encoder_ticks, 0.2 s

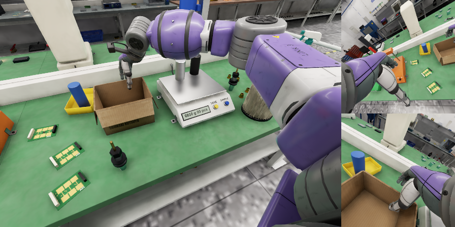R joints 128 52 -95 81 69 -55 56, 686 -289 836, 5 18 -98, 96 -27 0, 66, tips 15 6 125, 21 87 125, 3 87 125, -12 88 122. L joints 155 43 -71 113 89 -104 69, 470 121 1102, 0 0 -100, -100 0 0, 96, tips 15 12 123, 21 -106 124, 4 -106 125, -13 -107 122. Torso joints 268. Camera 186 -57 1154, 52 -50 -69, -69 -72 0
3506,2645,967,2975,2832,1418,2686,66,15,6,125,21,87,125,3,87,125,-12,88,122,3811,2537,1235,3330,3066,861,2831,96,15,12,123,21,-106,124,4,-106,125,-13,-107,122,268

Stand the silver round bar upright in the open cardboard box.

3529,2656,979,2984,2844,1387,2668,66,15,6,125,21,87,125,4,87,125,-12,88,122,3811,2536,1235,3330,3066,861,2831,96,15,12,123,21,-106,124,4,-106,125,-13,-107,122,268
